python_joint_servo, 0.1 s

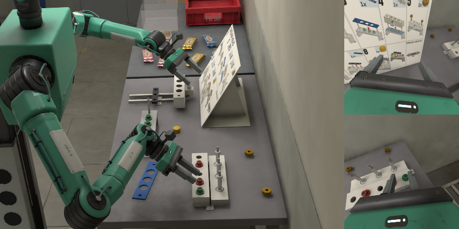R joints 40 45 -74 125 -5 -90 -92, 547 -215 95, 79 -21 -58, -26 -97 0, 34. L joints -3 70 -11 121 -124 36 12, 557 370 159, 72 -34 -60, -43 -90 0, 102. Torso joints 705. Base. Camera 558 -1699 1195, -4 86 -51, 100 2 -5
right.servo_j([0.693, 0.793, -1.290, 2.174, -0.083, -1.565, -1.599])
right.gripper.move(0.034)
left.servo_j([-0.050, 1.217, -0.195, 2.106, -2.165, 0.635, 0.211])
left.gripper.move(0.102)
torso.move(0.705)
base.move(0.000, 0.000, 0.000)

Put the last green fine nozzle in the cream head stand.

right.servo_j([0.672, 0.793, -1.296, 2.113, -0.111, -1.526, -1.570])
left.servo_j([-0.049, 1.216, -0.196, 2.105, -2.165, 0.636, 0.211])
